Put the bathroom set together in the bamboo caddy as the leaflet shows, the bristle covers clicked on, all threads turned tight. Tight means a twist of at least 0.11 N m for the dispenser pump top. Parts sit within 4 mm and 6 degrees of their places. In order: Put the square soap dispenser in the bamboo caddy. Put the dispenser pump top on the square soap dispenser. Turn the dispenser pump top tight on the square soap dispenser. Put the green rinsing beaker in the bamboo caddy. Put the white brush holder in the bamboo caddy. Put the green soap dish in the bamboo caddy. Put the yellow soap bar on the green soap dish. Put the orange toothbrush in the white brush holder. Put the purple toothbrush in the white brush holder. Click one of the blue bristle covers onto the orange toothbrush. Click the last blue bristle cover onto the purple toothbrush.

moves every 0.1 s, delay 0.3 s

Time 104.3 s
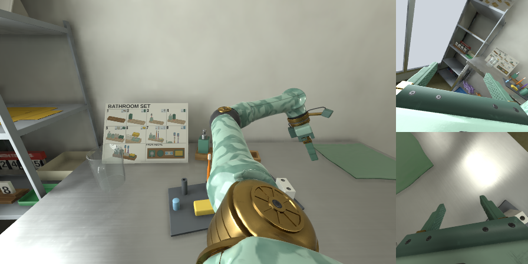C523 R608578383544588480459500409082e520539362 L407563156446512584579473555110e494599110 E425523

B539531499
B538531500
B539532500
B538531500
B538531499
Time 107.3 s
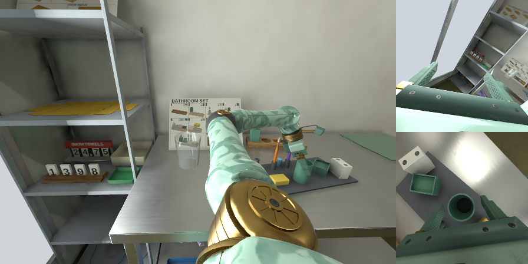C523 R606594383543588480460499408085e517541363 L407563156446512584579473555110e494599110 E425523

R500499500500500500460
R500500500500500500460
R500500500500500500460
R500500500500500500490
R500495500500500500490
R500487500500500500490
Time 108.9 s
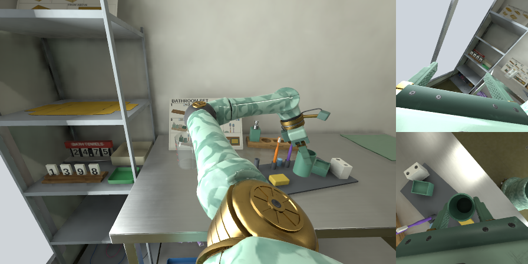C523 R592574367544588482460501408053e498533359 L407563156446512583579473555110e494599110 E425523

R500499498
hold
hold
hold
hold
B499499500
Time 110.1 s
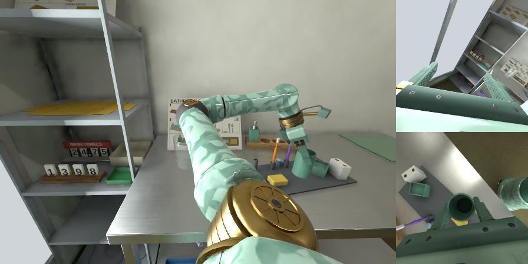C523 R590572364544588481459500409053e495532358 L407563156446512584579473555110e494599110 E425523

B475485500
B472484500
B469482500
B467481500
B464479500
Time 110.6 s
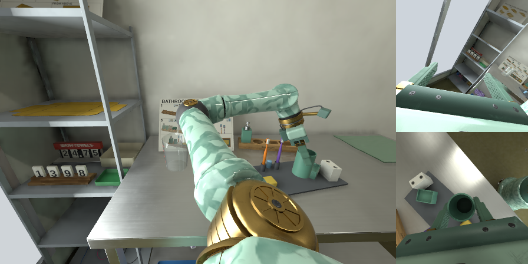C523 R590572364544588481459500409053e496532358 L407563156446512584579473555110e495599110 E425523

B461478500
B459476500
B457475500
B455474501
B454473500
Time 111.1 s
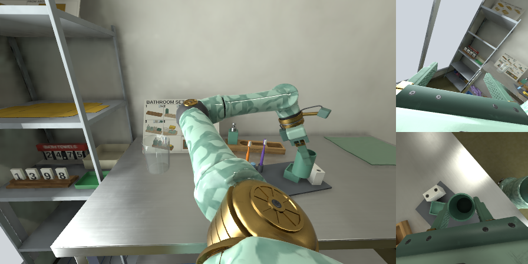C523 R590572364544588481459500409053e493532358 L407563156446512584579473555110e492599110 E425523

B452472500
B451472500
B450471500
B450470500
B449470500
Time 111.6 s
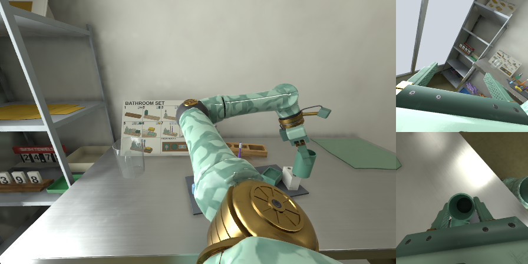C523 R590572364544588481459500409053e493532357 L407563156446512584579473555110e491599110 E425523

B448470500
B449471501
B449470501
B450471500
B450471500
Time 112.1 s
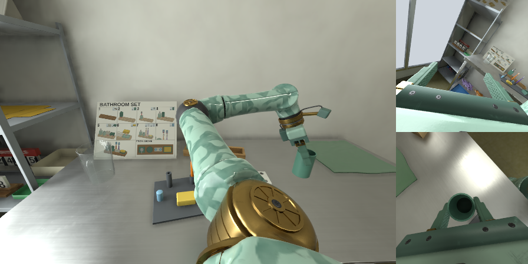C523 R590572364544588481459500409053e492532357 L407563156446512584579473555110e491599110 E425523

B452472500
B453473500
B454473500
B456474500
B458475500
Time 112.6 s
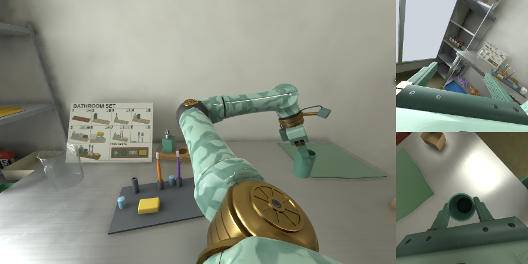C523 R590572364544588481459500409053e496532358 L407563156446512584579473555110e495599110 E425523

B460477500
B462478500
B465480500
B467481500
B470483500
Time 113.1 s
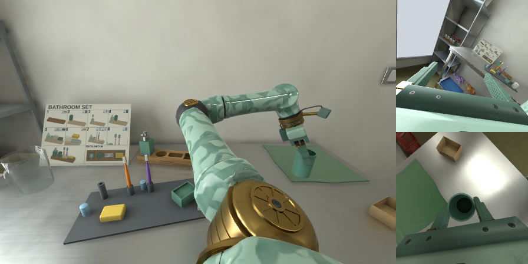C523 R590572364544588481459500409053e493532358 L407563156446512584579473555110e492599110 E425523

B472484500
B476486500
B480488500
B483490500
B486492500
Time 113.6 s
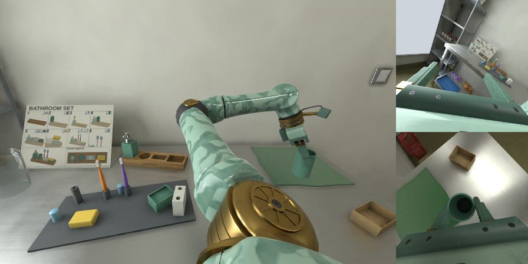C523 R590572364543588481459500409053e495532358 L407563156446512584579473555110e494599110 E425523

B489494500
B492496500
B496497500
hold
hold
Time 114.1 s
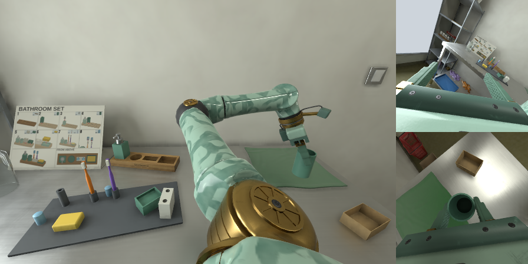C523 R590572364544588481459500409053e495532358 L407563156446512583579473555110e494599110 E425523

hold
hold
hold
hold
R492500505500496500500
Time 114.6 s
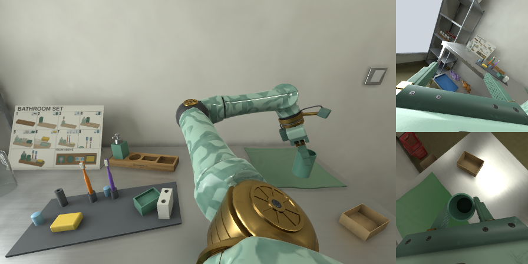C523 R590572364544588481459500409053e496532358 L407563156446512584579473555110e494599110 E425523

R484500510500492500500
R474500516500487500500
R469501520500484500500
R466501521500482500500
R466501521500481500500
R465501522500481500500
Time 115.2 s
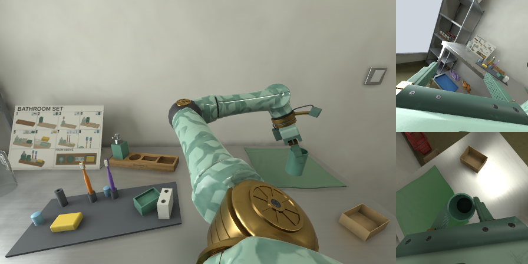C523 R583572368546588486470500405053e489532356 L407563156446512584579473555110e494599110 E425523

R463501522500482500500
R459501524500481500500
R455501525500481501500
R456501523500482501500
R458501521500481500500
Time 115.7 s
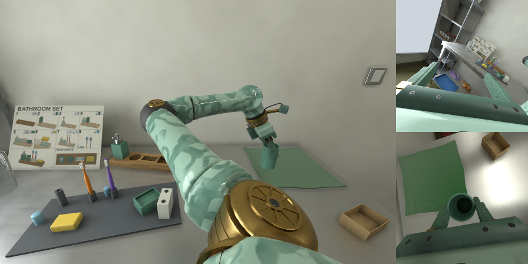C523 R565573380548587502504500400053e473530347 L407563156446512583579473555110e494599110 E425523

R460501520500481500500e483493480
R459501519500481500500
R459501518500481500500
R458501518500481500500
R459501517500481501500
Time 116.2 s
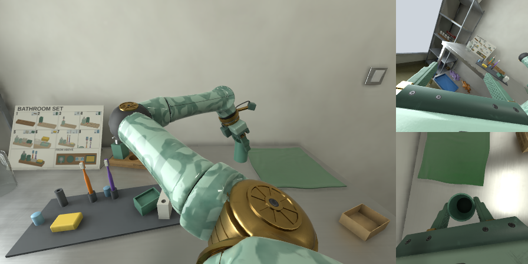C523 R539573393544588520541500409053e460528334 L407563156446512583579473555110e494599110 E425523

R458501516500481501500
R457501515500481500500
R457501515500481500500
R457501514500481500500
R457500514500481501500e497492490
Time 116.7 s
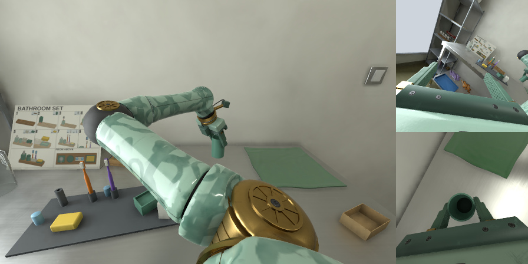C523 R519574401535588533568500426053e455527326 L407563156446512584579473555110e494599110 E425523

R456501513500481501500e497491489
R457501512500481500500
R455501511500481500500
R455500510500481500500
R456501509500481501500
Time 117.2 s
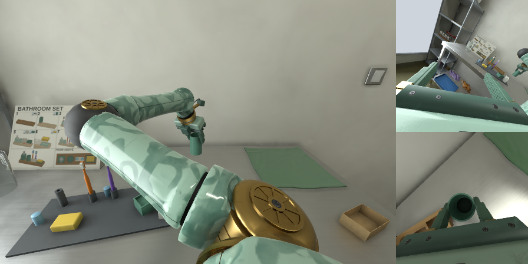C523 R496575409522588543589500454053e452525320 L407563156446512584579473555110e494599110 E425523

R455501509500481501500
R454501508501481501500
R455501507501481500500
R455500506500481500500
R455501506500481501500e504496505
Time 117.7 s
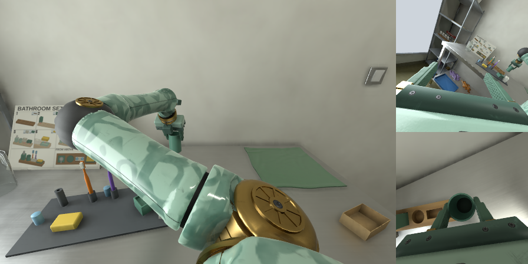C523 R469576414504588548600500492053e451524318 L407563156446512584579473555110e494599110 E425523

R455501505500481501500
R454501504500481500500
R454501503500481500500
R454501503500481501500
R456502502500481501500
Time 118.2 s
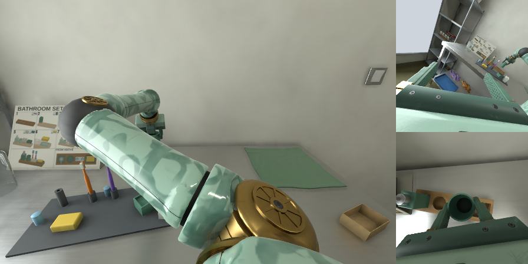C523 R446576417489588547597500524053e452523319 L407563156446512584579473555110e494599110 E425523

R460504502500483501500
R473512502500488501500
R487519501
R496515500
R500507500500500500500
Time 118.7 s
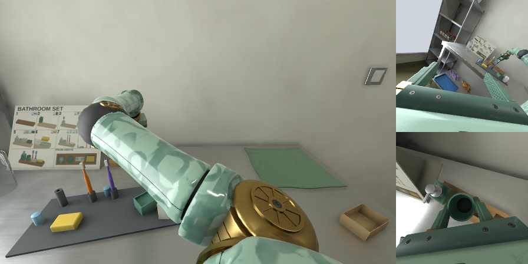C523 R421578419473588540582500557053e455529327 L407563156446512584579473555110e495599110 E425523

hold
hold
hold
hold
hold
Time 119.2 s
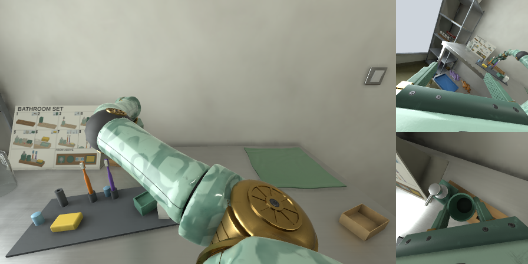C523 R419583419471587539581501559053e454531328 L407563156446512584579473555110e494599111 E425523

R507504500
R512507500
R512512501
R507512501500500500500
R504511500
R502512499
R500513500
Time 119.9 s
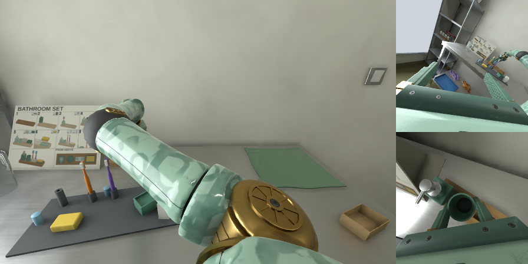C523 R422586419471588539581501559053e454531327 L407563156446512584579473555110e495599110 E425523

R500511500
R500505500
hold
hold
R501502500499500500511
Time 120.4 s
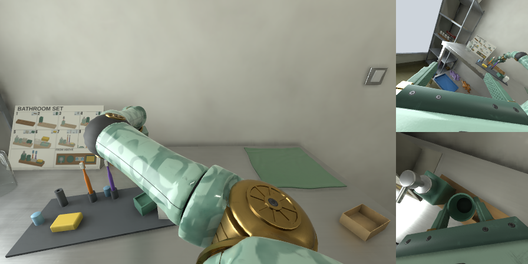C523 R423593419471588539581501559053e454533327 L407563156446512584579473555110e495599110 E425523

hold
R500498501500500500500
R500488500
R502478499
R507468494500502500500e500478491
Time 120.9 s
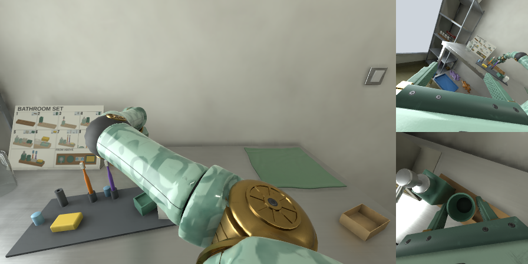C523 R423593419471588538581501559064e454534328 L407563156446512584579473555110e495599110 E425523

R513464488500504499500e498472485
R525477478500507499500
R535495470499510499500
R540505466499512499500
R541507465499513499500
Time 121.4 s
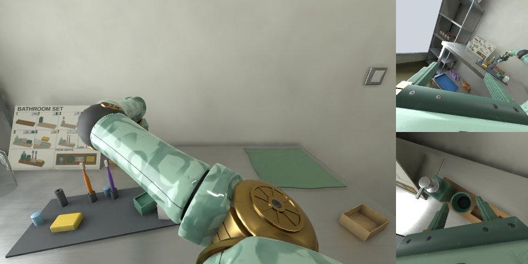C523 R425581416472588539582501557064e454526324 L407563156446512584579473555110e495600110 E425523

R540507466498512499500
R538506468498511498500
R530505475498509498500
R521504482499507499500e499496487
R512503490
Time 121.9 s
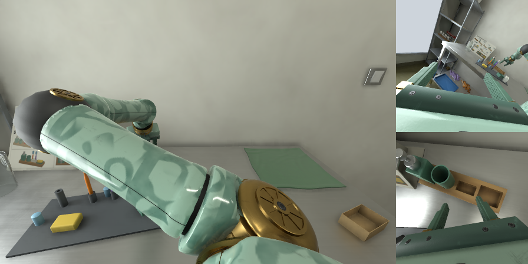C523 R445582400481588543592501539064e448518306 L407564156446512584579473555110e495600111 E425523

hold
hold
hold
hold
hold
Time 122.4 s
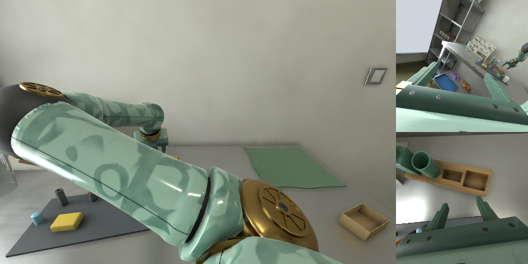C523 R454583391486589544595500530064e448516299 L407563156446512584579473555110e495599110 E425523

B502503500
B507511500
R499499499 B513522500
B519531501
B521535501
B520534500
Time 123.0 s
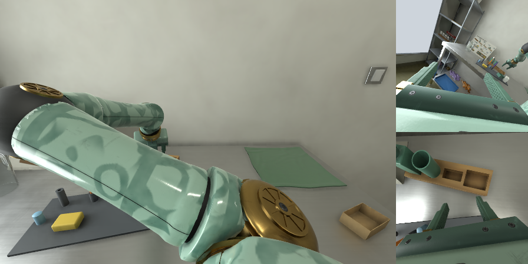C523 R454584391486589543595500530064e447516298 L407562156446512583579474555110e494599110 E425523

B516526500
B510516500
hold
hold
hold
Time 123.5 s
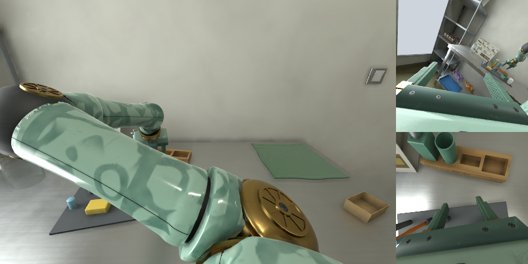C523 R454583392487589544595500530064e448516300 L407563156446512584579473555110e495599111 E425523

hold
hold
hold
hold
R508501494500502500500
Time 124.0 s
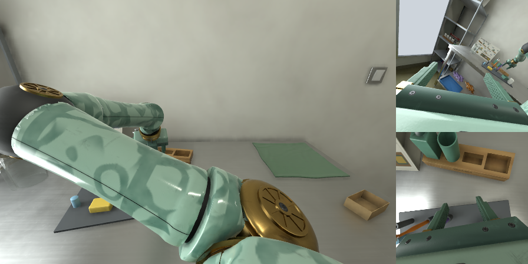C523 R454583392487589544595500530064e448516299 L407563156446512584579473555110e495599111 E425523

R516502486499505500500
R526503478499508500500
R533505472499510500500
R537506469499511500500
R538506468498511500500e501494484
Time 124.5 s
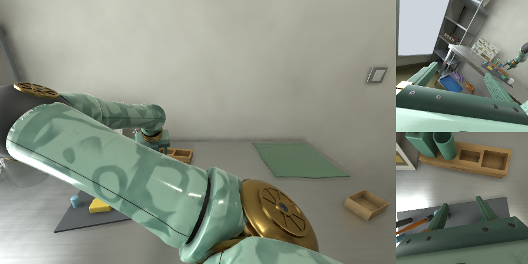C523 R459584388488589544597500525064e447515295 L407563156446512584579473555110e495599110 E425523

R539506468498511499500e502495487
R538506469498511499500e501496488
R531505474498509499500
R523504481499507500500
R513503489499504500500
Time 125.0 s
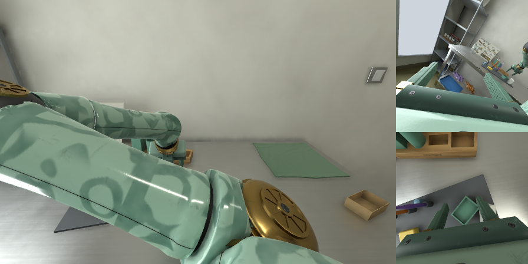C523 R476587373496590544600501508064e447513288 L407563156446512584579473555110e494599110 E425523

R506501495
hold
hold
hold
hold
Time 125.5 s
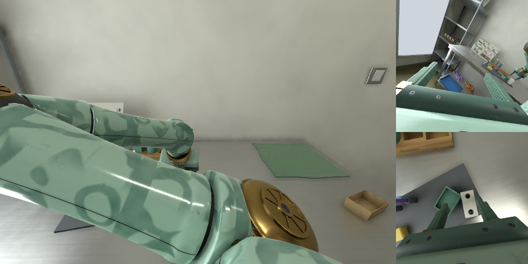C523 R486589364501591542600501497064e447513286 L407563156446512584579473555110e495599110 E425523

hold
R500500500
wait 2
R507501500500500500479
R513504499499501500500
R511513499
R505522500500500499500e495514512
R501523500
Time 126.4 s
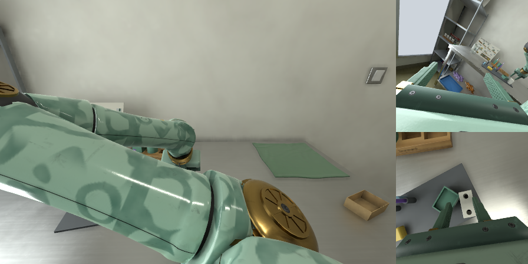C523 R488589364501591542600500497043e447513287 L407563156446512584579473555110e495600111 E425523

R500518500
R500510500
R501504500
hold
hold
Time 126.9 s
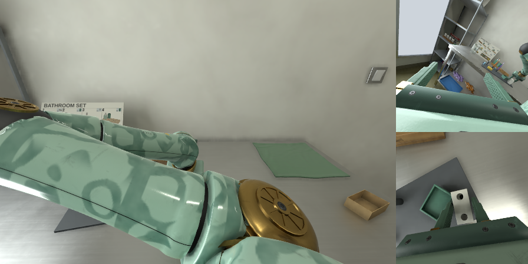C523 R490599364502591541600499497043e445519292 L407563156446512584579473555110e495599110 E425523

R500500500
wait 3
R500499500500500500460
R500499500500500500460
R500500500500500500490
R501500500500500500490
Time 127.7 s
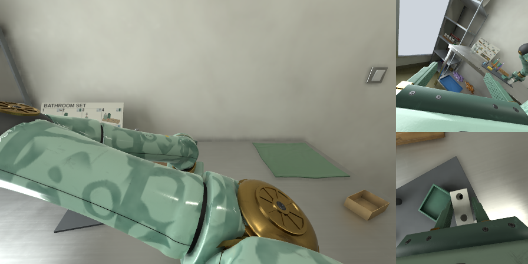C523 R490599364502591542600500497039e445520292 L407563156446512584579473555110e494599110 E425523

R501494500500500500490
R501484500
R498473504500499500500e510475493
R495467510500496501500
R492469517500491501500
R490480522500486500500
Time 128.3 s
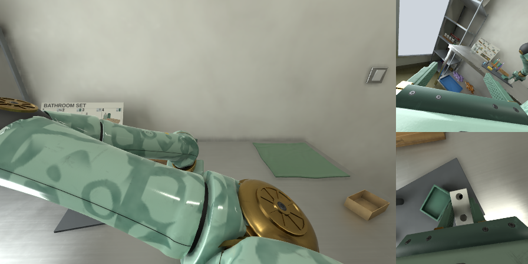C523 R490595364502591542600499497034e447515290 L407563156446512584579473555110e495599110 E425523

R488491526500483500500
R486497529500482500500
R486498530500481500500
R485498531501481501500e515491530
R485499531501481501500e517491530
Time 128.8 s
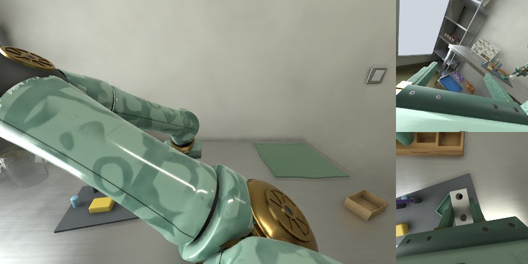C523 R486584373494591541599500516034e452506296 L407563156446512584579473555110e495600111 E425523

R486499530500482500500
R486498530500482500500
R485499530501481501500
R485499530501481501500
R486498530500482501500
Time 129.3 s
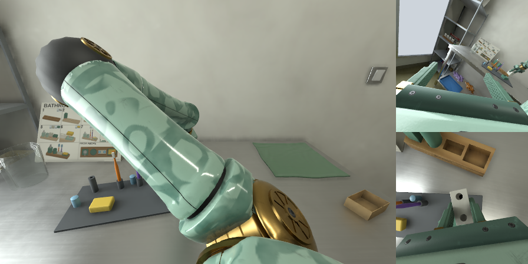C523 R478584390480591536587500548034e460502312 L407563156446512584579473555110e494599110 E425523

R486498529500482501500
R486499529501481500500
R485499530501481500500
R485499530500481501500
R485499530500482501500
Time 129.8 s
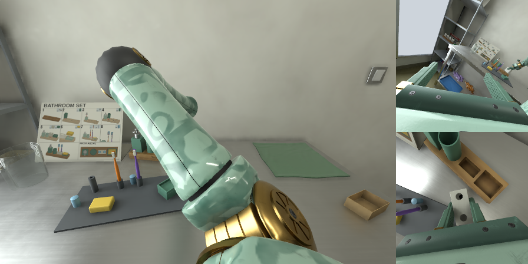C523 R470583406468591527566501575034e469503327 L407563156446512584579473555110e494599110 E425523

R486499529500482501500
R486500528501482501500
R486501528501481501500
R490506522501485501500
R495515513500492501500
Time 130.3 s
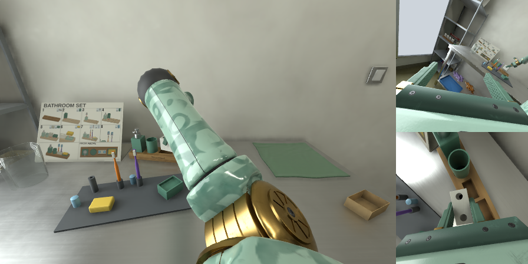C523 R462583421461591514536501593034e479513344 L407563156446512584579473555110e494599110 E425523

R498516505
R499510501
R499503500
hold
hold
